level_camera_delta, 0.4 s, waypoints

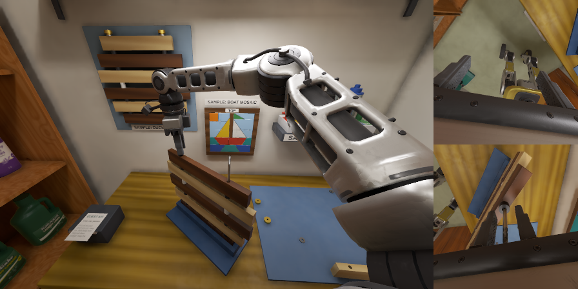R -120 252 437, 7 100 1, -7 0 100, 31. L -340 133 38, 0 100 0, 85 0 53, 110. Base. Head -32 29. Camera 579, 0 48 88, 100 0 0

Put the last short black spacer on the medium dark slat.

R576495509504514504500 L500500499 B500500500
